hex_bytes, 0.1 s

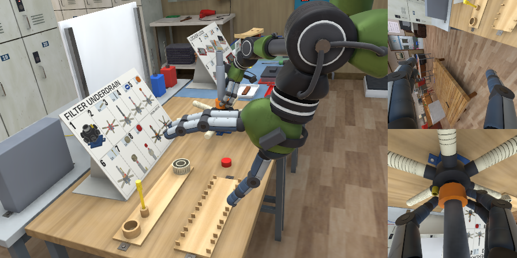R 64 472 1146, -47 88 -8, 16 -1 -99, 48, tips 0 -33 146, 12 33 147, -12 31 147. L -7 274 418, -81 56 17, 55 83 -12, 126, tips 0 75 145, 12 -74 147, -12 -74 147. Base. Camera 590, -4 45 89, 100 10 0

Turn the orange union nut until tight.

8008008008667FF8BCBF480085D7E88007B77F18007B57F0800800800800800800000800800800800800800800800800800800800
